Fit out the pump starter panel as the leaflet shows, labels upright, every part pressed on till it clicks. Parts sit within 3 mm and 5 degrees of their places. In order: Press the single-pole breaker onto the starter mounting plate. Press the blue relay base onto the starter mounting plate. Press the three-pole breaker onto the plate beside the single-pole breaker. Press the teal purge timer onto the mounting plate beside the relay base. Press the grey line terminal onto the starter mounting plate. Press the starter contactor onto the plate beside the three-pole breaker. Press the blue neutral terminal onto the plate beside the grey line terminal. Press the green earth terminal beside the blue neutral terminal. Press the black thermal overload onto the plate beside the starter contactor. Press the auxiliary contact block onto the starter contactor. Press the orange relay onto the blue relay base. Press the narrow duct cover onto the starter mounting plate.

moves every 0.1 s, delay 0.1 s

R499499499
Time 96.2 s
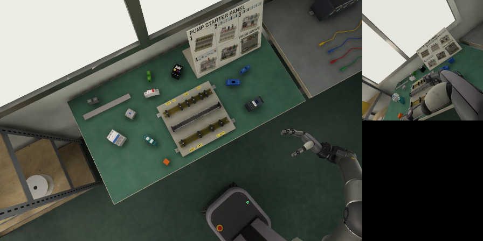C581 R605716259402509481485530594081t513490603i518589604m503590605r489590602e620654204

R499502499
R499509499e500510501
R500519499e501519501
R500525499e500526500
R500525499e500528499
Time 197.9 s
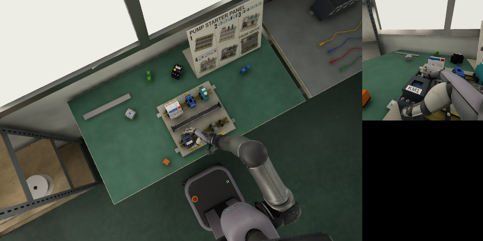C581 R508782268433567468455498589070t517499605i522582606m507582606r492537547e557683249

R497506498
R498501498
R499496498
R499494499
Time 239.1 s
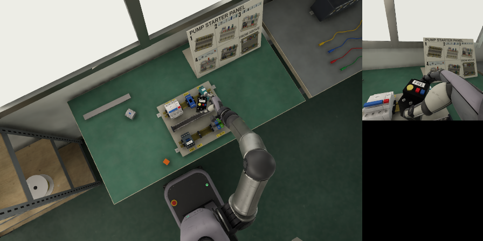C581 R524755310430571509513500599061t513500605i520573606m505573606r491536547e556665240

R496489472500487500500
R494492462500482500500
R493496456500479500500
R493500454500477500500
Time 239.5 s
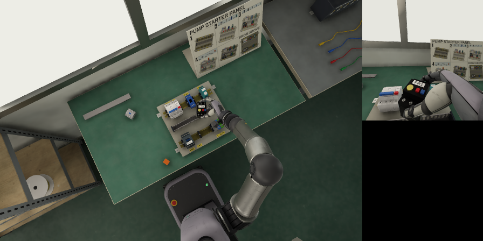C581 R523752301429571499498500600061t513500605i520573606m505573606r491536547e559662237

R493504454500477500500
R492507454500477500500
R492510455500477500500
R493513458500479500500
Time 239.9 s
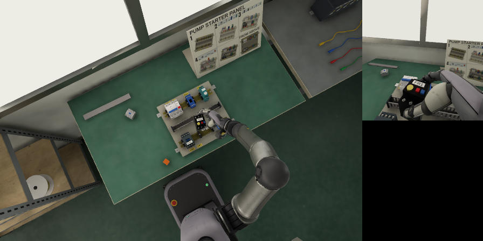C581 R521753286432571482474500596061t513500605i520573606m505573606r491536547e563661234

R494517465500483500500
R495518473500487500500
R497516483500491500500
R498512491
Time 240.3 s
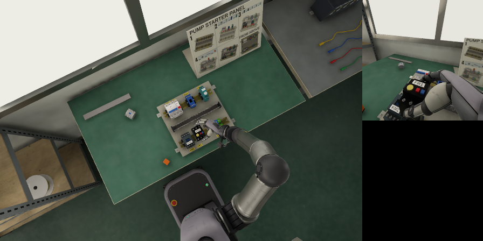C581 R520759275436571470457500590061t513500605i520573606m505573606r491536547e564663236

R499508496
R499505498
R499503499
hold
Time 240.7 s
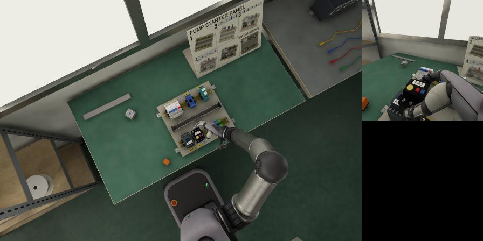C581 R520762274437571468454500589061t513500605i520573606m505573606r491536547e565665239

hold
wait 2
R500506502500502501500
R501513505501504502500
R501523505
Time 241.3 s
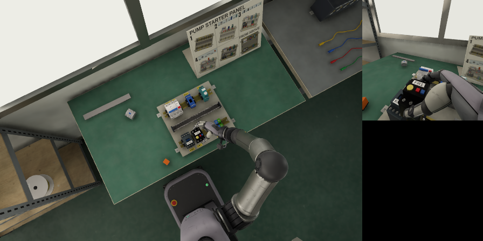C581 R519762274437571468454500589061t513500605i520573606m505573606r491536547e565666239

R501530503
R501533501
R499531499
R497523498
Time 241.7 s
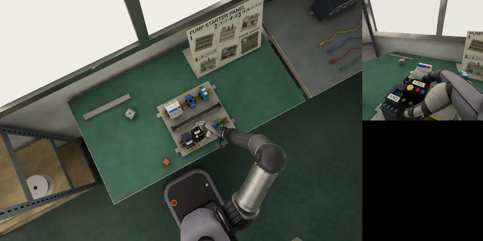C581 R520771275435570470457498590061t513500605i520573606m505573606r491536547e568673245

R494515496
R494509496
R495505496
hold
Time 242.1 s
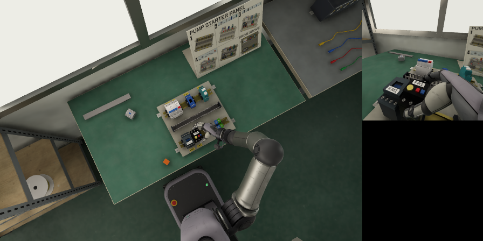C581 R519777275435570470457498590061t513500605i520573606m505573606r491536547e568678249

R498501498
hold
R499500499
hold
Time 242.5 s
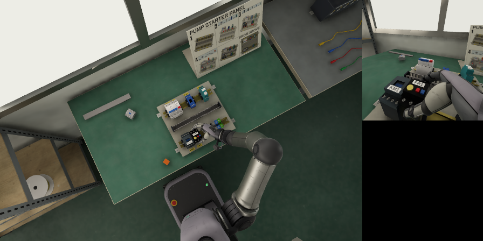C581 R518778274435570470457498590061t513500605i520573606m505573606r491536547e568679250

Rt502517501i499491500r500501500
hold
hold
R499501499
R499503499
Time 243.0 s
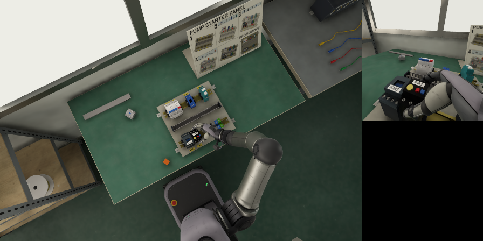C581 R518778274435570470457498590061t513499605i520573606m505573606r491537547e568679250

R499507499500501501500
R499510499
R499512499
R499512499500500500500
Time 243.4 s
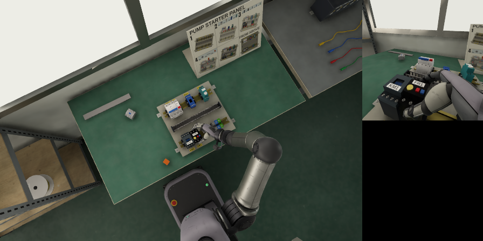C581 R518780274435570471457498590061t513499605i520573606m505573606r491537547e568681251

hold
Rt500517501m500490499
hold
R499500499
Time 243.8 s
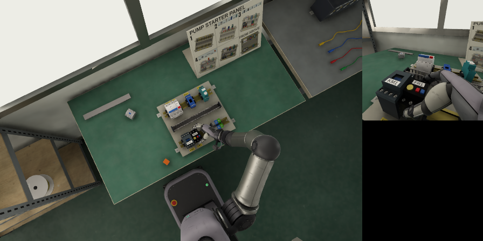C581 R518783275435570471457498590061t513499605i520573606m505573606r491537547e569684253

hold
hold
R499501499t501529499i499486499m500485497
R499503499t502535497i499483498m500482496
R498506499t502537495i499481497m500480495
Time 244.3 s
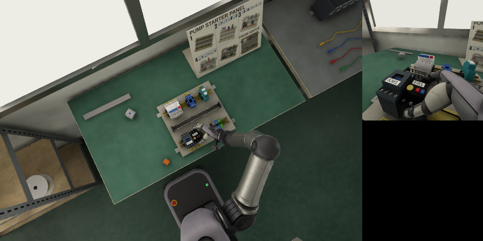C581 R518784274435570471457498590060t513500605i520573606m505573606r491537547e569684253

R498508499
R497510498
R497512498i498482498
R497513498e504512505
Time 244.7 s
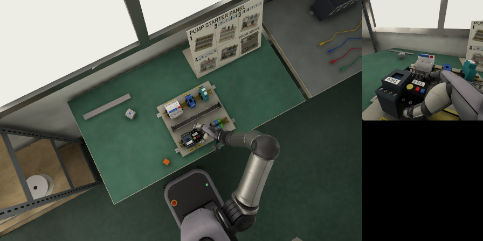C581 R518785275434569471457497590060t515500605i520572605m506572605r491537547e568685254

R496513497t500540495m499482496
R496512497
R496511497
R497506498
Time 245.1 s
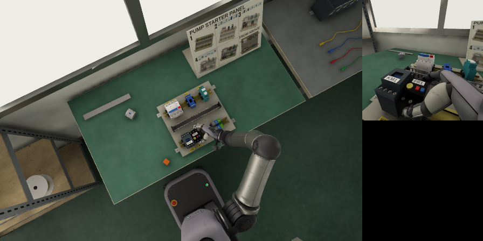C581 R518785275434569471457497590060t516500605i521572605m507572605r491537547e569686254

R498500498
R499496499
R500493499
R500493499
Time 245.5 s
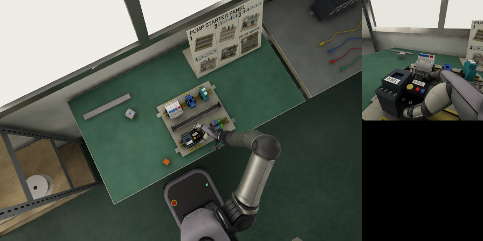C581 R518784275435570470457498590060t514500605i520572605m506572605r491537547e569685253

hold
Rt504540495
hold
hold
Re509500497
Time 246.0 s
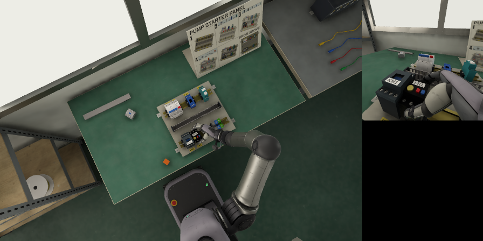C581 R518784274435570470457499590060t512500605i519572605m505573605r491537547e569684253

Re523504493
Re536508490
Rt506540494e543512487
Re545515485
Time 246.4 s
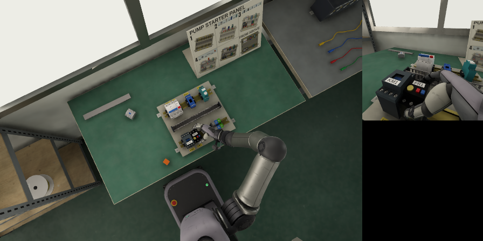C581 R518784274435570470458499591060t512500605i519572605m505573605r491537547e575685251

Rt506536496i499483498m500483496e543519484
R500497499t502516501i500492500m500492499e533517487
R500499499t499500500i500501500m500501500e521513492
R500500499t500499500i500502500m500502500
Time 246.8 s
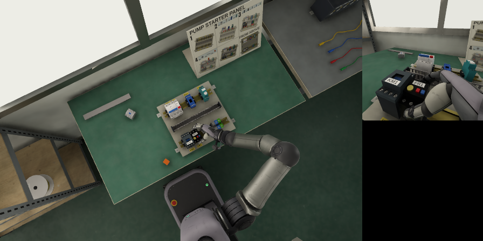C581 R518784275434570470457498590061t512499605i519573605m504573606r491537547e588691247

Rt500498500i500503500m500503500
Rt500497500i500504500m500503500
R499500499t500493499i500508500m500511500r500499503
R499492499t501495499i500508500r500499504
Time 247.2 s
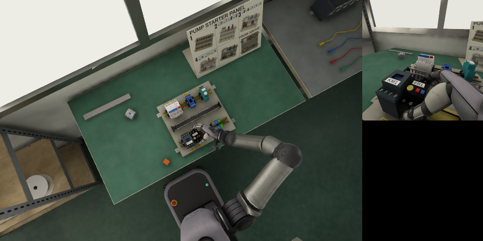C581 R518784275434570471457498590069t512495605i519577605m504577606r491537547e590693246

R499481499t501499500i501506500m501506500r500499504
R496467500500501500500i501503500r500499504
R491456502500503500500r500499504
R479458506500507500500r500499504
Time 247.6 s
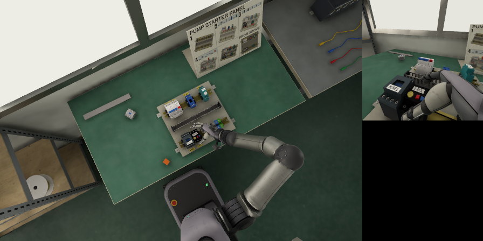C581 R517778275434570471458498591080t513493604i520586605m505585606r491535552e590688245

R465468511500511500500
R452480515500514500500
R443490517499517499500
R437498519499519499500
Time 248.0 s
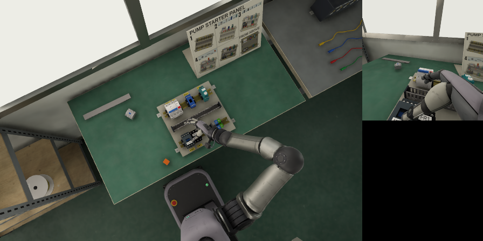C581 R507767279431569479469498595080t513493604i520586605m505585606r491534556e584680243

R433502520500521499500
R432505520500521499500
R432507520500522500500e398499497
R432508520500522500500
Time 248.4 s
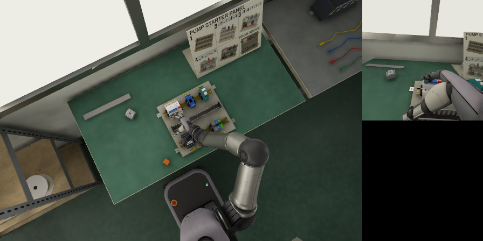C581 R486768286429570493490499599080t513493604i520586605m505585606r491534556e555674249

R432509519500522500500
R432510519500521500500
R432511519500521500500
R432512520500521501500e429533475
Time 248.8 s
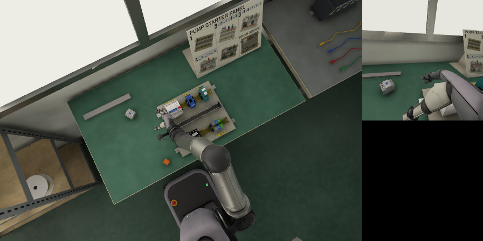C581 R465771294430571509513499599080t513493604i520586605m505585606r491534556e526677245

R433514519500521501500e442540480
R436515518500520501500e456546489
R441516516500518501500e468551497
R449516513500515501500e480553505
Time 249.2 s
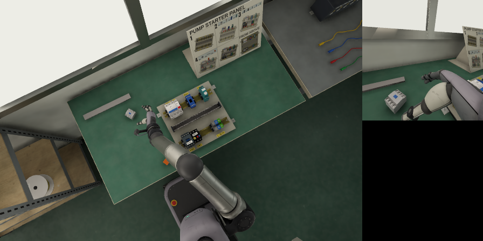C581 R445776301434571525534499594080t513493604i520586605m505585606r491534556e505688238

R459516511500513501500e488553509
R470515510500510500500e495548509
R482513507500507500500e497538507
R490510505500505500500e500527504
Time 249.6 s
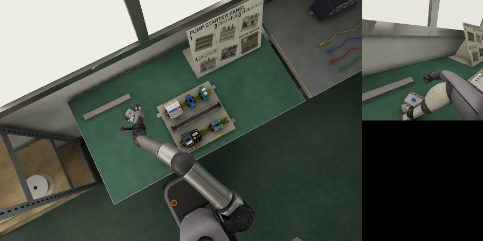C581 R432781304437571533546500589080t513493604i520586605m505585606r491534556e500704240

R495507502e502517503
R498504501e503511504
Re502507504
R500500501
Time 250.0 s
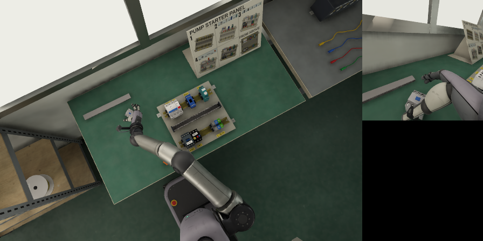C581 R430784305439571535549500587080t513493604i520586605m505585606r491534556e500712241

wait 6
R501499499
hold
hold
hold
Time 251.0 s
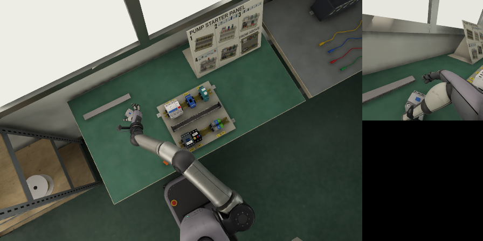C581 R430784306438571535549500587080t513493604i520586605m505585606r491534556e501712242

R501500498t500503500i500498500m500499499
R501503497500501500500t500505500i500496500m500496500e503504503
R501511497t500505500i500496500m500496500e503512506
R501519498t500504500i500496500m500495500
R501523499t500503500i500499500m500498500e504526504
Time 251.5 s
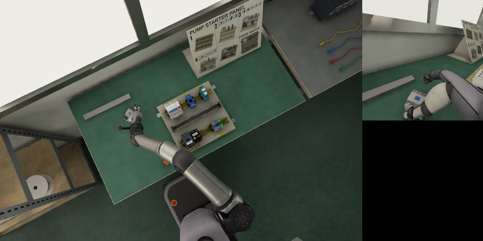C581 R430785305439571535550500587071t513498605i520582606m505582605r491534556e501713243

R500521499t500516501i500493501m500493500r500500498e504525503
R500515499t500505500i500499500m500498500r501500500e502518501
Rt500514499i499493500m500492499r500500498
Rt500492499i500502499m500502500r500500501
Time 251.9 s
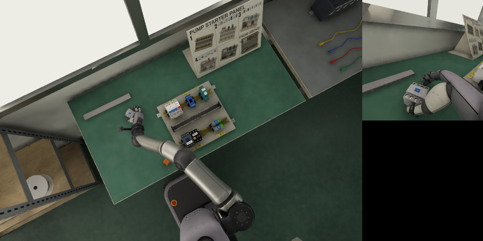C581 R430792305439571535550500587056t513508605i520577606m505576605r492534555e502721243

hold
hold
Rt500496500i500501500
Rt500505500i500495500m500496500
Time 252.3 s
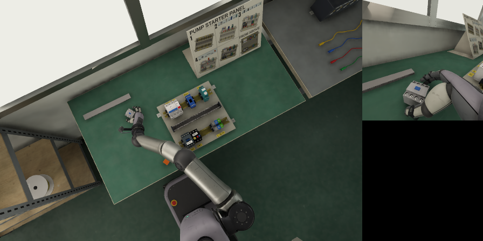C581 R430793305439571535550500587064t513502604i520578605m505578605r492534555e502722243

Rm500495500
Ri500495500m500495500
Rt500505500i500495500m500495500
Rt500505500i500495500m500495500
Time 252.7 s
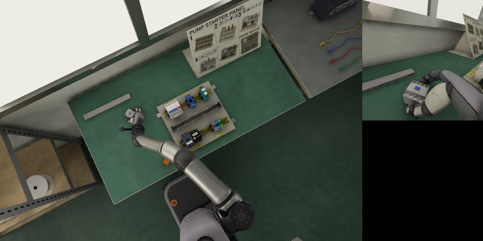C581 R430793305439571535550500587055t513506604i520573605m505574605r492534555e502722243

Ri500495500m500495500
Rt500504500i500495500m500495500
Rt500504500i500495500m500495500
Rt500504500i500495500m500495500
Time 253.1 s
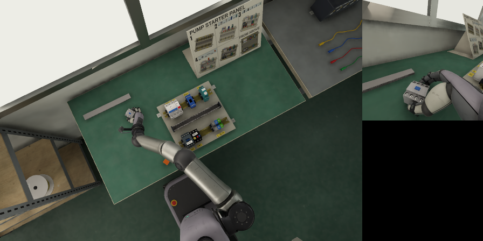C581 R430793305439571535550500587044t513511604i520567605m505567605r492534555e502722243

Rt500501500i500499500m500499500
Rt500509499i500497500m500497499r500500499
Rt501518497i499493499m500493498r500500497
R501498499t501522495i499490498m500490497
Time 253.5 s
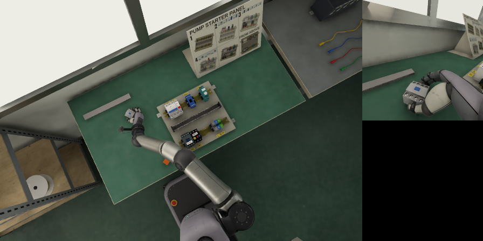C581 R430793305439571535550500587040t513512604i520565606m505565605r492534555e502722243

R502489498r500500498
R505477497500498500500t502522496i499488498m499488497r500500498
R514466494500495500500r500500498
R527459489500491500500t502522495r500500498
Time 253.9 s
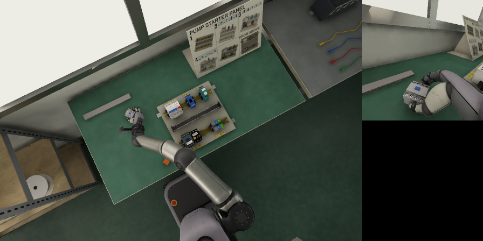C581 R431789305438571535549500587039t513513604i520564605m505565605r492534552e503719244

R540459482500486500500
R551461477500482500500m500489497r500500498
R557467474499479500500e561441517
R561471472499478500500
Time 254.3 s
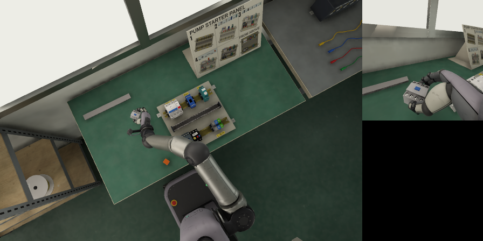C581 R443777300434571526536499593038t513513604i520564605m505564605r492534549e512699249

R562476470499477500500r500501498
R562479470499477500500
R562481469499476500500
R563483469500476500500
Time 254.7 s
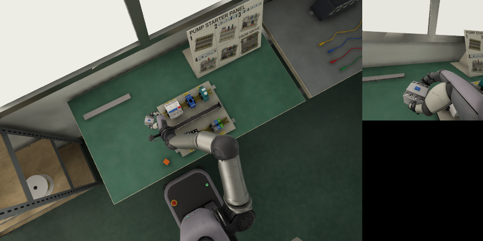C581 R462769291430571509512500599038t513513604i520564605m505564605r492535547e535685254

R563486469500476500500
R563488469500476500500
R562490469499476500500r500501499
R561492470499476500500
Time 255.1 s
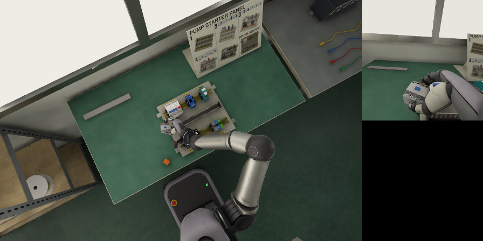C581 R482765281430571491487499599038t513513604i520564605m505564605r492535547e563681253

R556495472500478500500
R550498474500480500500
R541502478500483500500
R533505482499485500500
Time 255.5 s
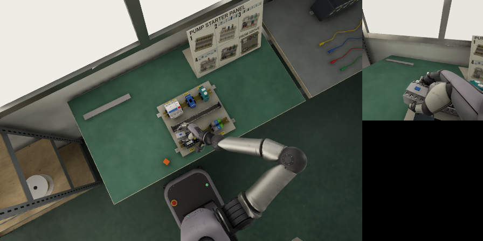C581 R500763273434571476465499594038t513513604i520564605m505564605r492536546e591687243

R522508487
R512509493
R505508496500497499500
R501506499
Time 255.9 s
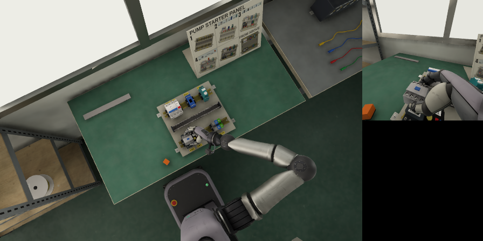C581 R508765269436570468455500589038t513513604i520564605m505564605r492536546e602694236

R500504499
hold
hold
hold
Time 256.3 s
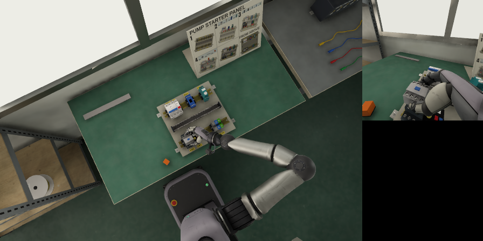C581 R508766268437571468454500589038t513513604i520564605m505564605r492536546e603695236

hold
hold
hold
R498500500
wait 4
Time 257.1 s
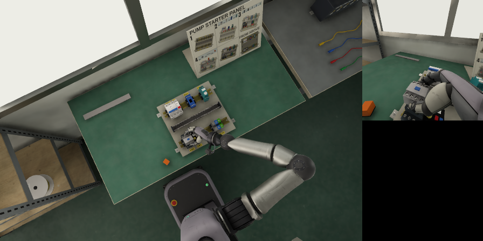C581 R508767269437571468454500589038t513513604i520564605m505564605r492536546e602695236

R499501499
R499504499
R499504500
R499504500500500501500
hold
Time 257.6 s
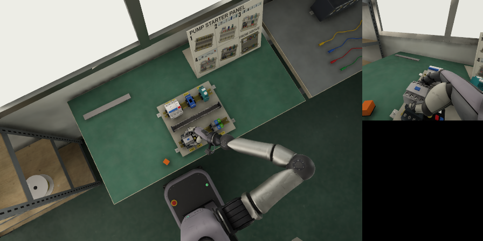C581 R508767268437571468454500589038t513513604i520564605m505564605r492536546e602696237

hold
hold
hold
hold
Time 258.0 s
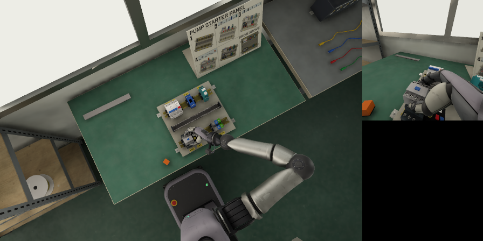C581 R508768269437570468454500589038t513513604i520564605m505564605r492536546e603698237

R499501500
R499503500
R499506500
R500508499
hold
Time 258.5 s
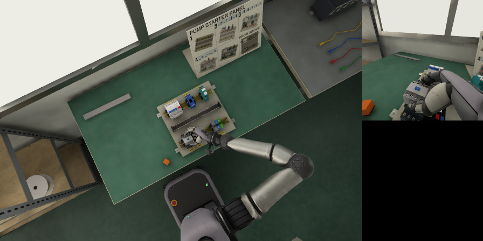C581 R508769269437570468454500589038t513513604i520564605m505564605r492536546e603698237

hold
R499501499
hold
hold
hold
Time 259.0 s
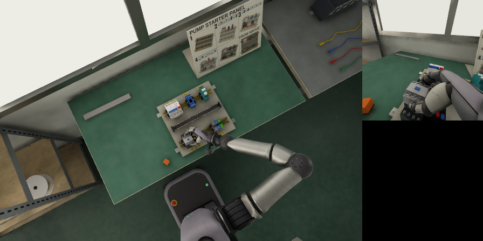C581 R508771269437570468454500589038t513513604i520564605m505564605r492536546e603700237

R499501499t503532490i499483496m500484495r500500501
R498503499t503537487i498480495m500481494
R498506499t504538486i498479494m499480493
R497508499
R497511498
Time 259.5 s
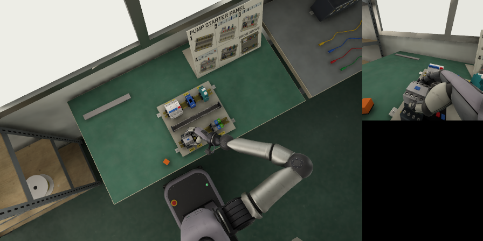C581 R508771269436570468454499589037t514514604i520564605m505564605r492536547e603700238

R497513498499500499500
R496513498
R496513497
R496513497
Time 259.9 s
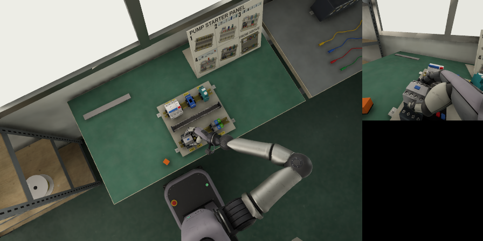C581 R508772269436570468454499589037t515513604i520563605m505563605r492536547e603702238

R496512497
R497507497
R498501498
R499497498
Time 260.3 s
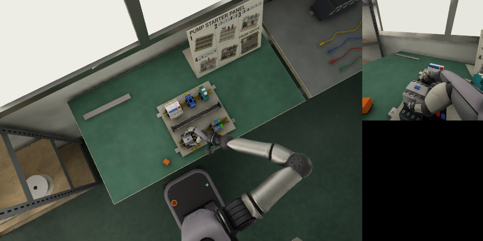C581 R508772269436570468454499589037t516513604i520563605m505563604r492536547e603702239

R500494499
R500494499
hold
hold
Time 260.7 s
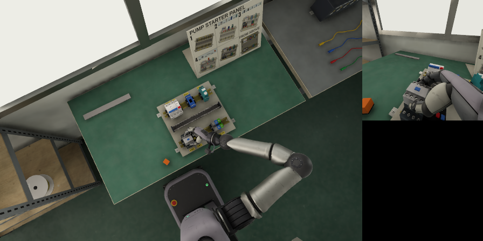C581 R508771269437570467454500589038t512513604i519563605m504563605r492536547e603700238

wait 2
R500499499t504531491i499485497m500485495
R499500499t501511499i500495500m500495499
Rt500499500i500501500m500501500
Rt500498500i500502500m500502500
